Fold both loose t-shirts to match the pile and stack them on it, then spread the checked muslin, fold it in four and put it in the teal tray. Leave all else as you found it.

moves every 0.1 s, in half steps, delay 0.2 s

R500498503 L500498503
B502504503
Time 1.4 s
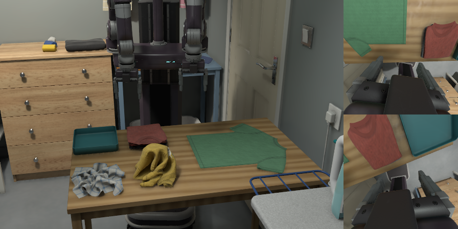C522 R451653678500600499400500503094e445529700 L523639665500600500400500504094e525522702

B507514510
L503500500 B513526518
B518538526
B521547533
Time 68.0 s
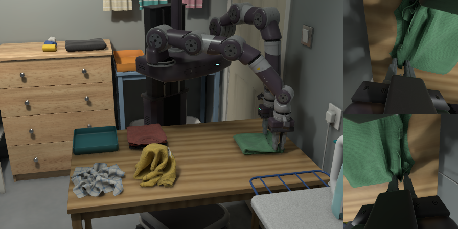C522 R612688622499600500599500513018e561587643 L608688657500600500401500487023e598563673

R519496508 L520496504
R512494507 L513494503
R503490505 L506492502
R498480506 L500480500
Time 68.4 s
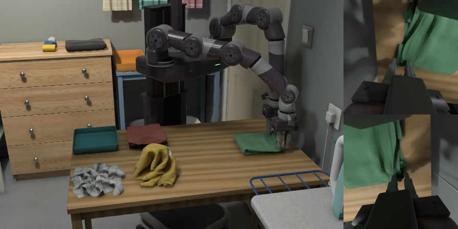C522 R616687623500600500599500513021e561593645 L613687657500600500401500487026e601563675

R495468506500500500503 L499468502500500500503
R492462506 L496462502
R486462507500500500503 L493462505500500500504
R479462506 L491460505
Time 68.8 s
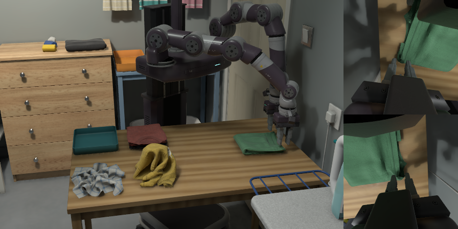C522 R616682624500600500599500513024e562588646 L613682658500600500401500487029e601560676

R472464502500500500504 L484460507
R463466500 L476462506
R457468501 L472464508500500500504
R457470501 L474466509
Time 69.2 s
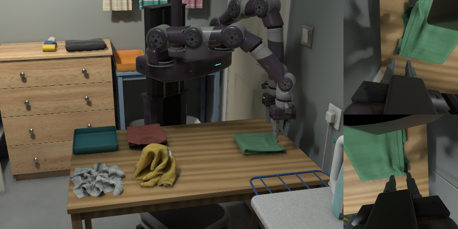C522 R612675625500600499599500513031e562575646 L611674659500600500401500487030e599552678

R459476502502500501503 L475470508
R466482500 L479476506
R476486498 L485482506
R484492500 L490490502
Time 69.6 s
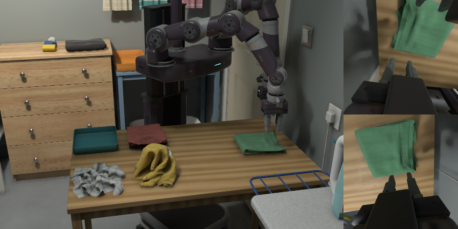C522 R603669625500600500599500513034e559563645 L605667660500600500401500487034e594544680

R493496502
hold
hold
R488496498500504500500 L496498499
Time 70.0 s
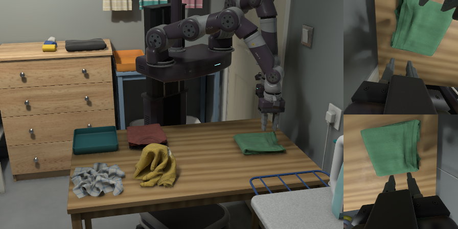C522 R601668625500600500599500513034e557560644 L604665661500600500401500487034e593542681

R475494495500508500500 L493498496
R462490492500514500500 L490500494
R452488489500518500500 L488500490500500500503
R440486484500522500500 L485500487
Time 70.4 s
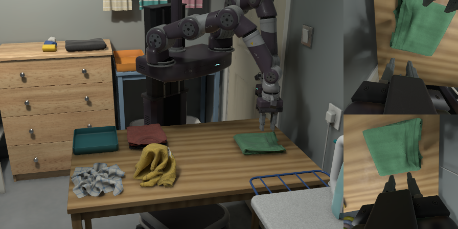C522 R597667624500600500600500508034e556558644 L603665660500600500401500487034e592542681

R433486483500526500500 L482502485
R428484484500528500500 L479504482
R422482484500532500500 L477506481
R423482485499534502500 L474506481
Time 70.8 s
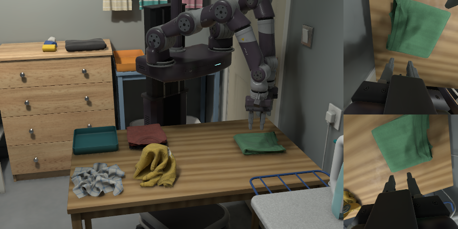C522 R584665620500600500600500490034e551550640 L600666657500600500401500487037e590543679

R425484487500534503500 L473506480500500500503
R429484488502534501500 L472506477
R434484489500534500500 L472508477498500499500
R438486490499532502500 L468510479
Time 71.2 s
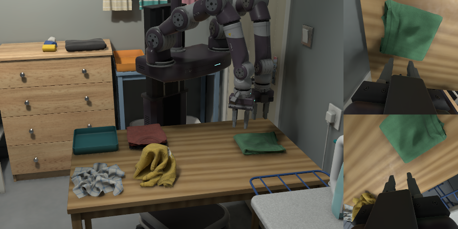C522 R567661617500600500594500465034e543542636 L594668652500600500401500487040e586545675

R441488492500530503500 L467510477
R446488496499528502500 L462514473
R449488499500528500500 L459516471500500500503
R451490503502528501500 L458516470
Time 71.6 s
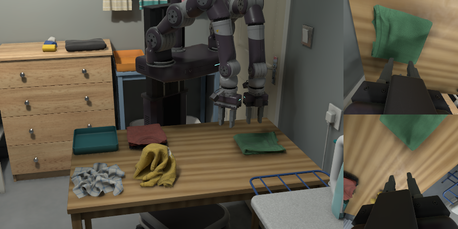C522 R554658614500600500582500443034e535537633 L587671646500600500401500487040e580548672

R452490504500526503500 L458518470
R455490507499526502500 L459520474
R457490508500528500500 L462518476
R458488506500528500500 L471518481
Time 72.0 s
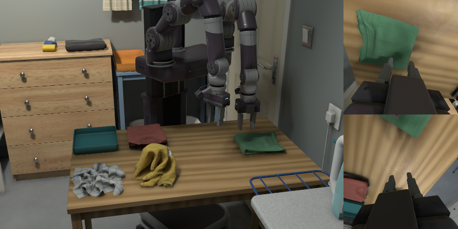C522 R543656614500600500568500427034e529533631 L578675639501600501401501487043e573553667

R456490505499528502500 L479518488
R458490506500530503500 L488514493
R461490506502532501500 L494512498
R465490504500532500500 L496512502
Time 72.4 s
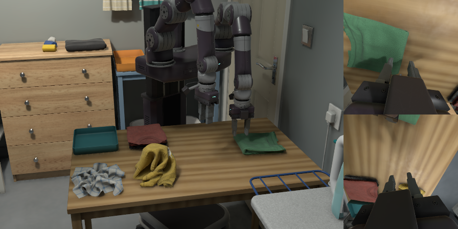C522 R533655615500600500550500414034e523530630 L572679635501600501401501487043e569558664

R468490504500530500500 L497510503
R472492505500526500500 L499506502
R476494506499522502500 L500504500
R483494504499516502500 L502504501
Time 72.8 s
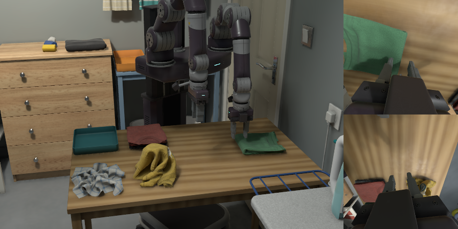C522 R525653616501600500528500404034e517527629 L571682635500600500401500487043e568561663

R489496504500510500500 L500502503
R495498503
hold
hold
